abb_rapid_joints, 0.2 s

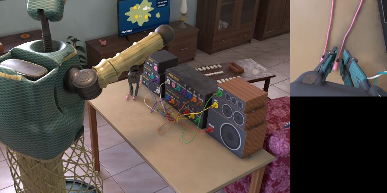R joints 112 24 40 104 104 47 43, 707 -102 36, 0 0 -100, 38 -93 0, 19. Torso joints 649. Base. Camera -1189 -1286 1350, 74 43 -52, 50 -86 1
MoveAbsJ [111.6,24.1,39.7,104.5,103.8,47.1,43.5], vmax, fine, tool0;
g_MoveTo 18.9;
Set_torso [648.8];
Set_base [0.0,0.0,0.0];

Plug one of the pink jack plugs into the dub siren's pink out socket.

MoveAbsJ [110.8,24.0,39.3,104.0,103.2,46.4,43.6], vmax, fine, tool0;
g_MoveTo 15.2;
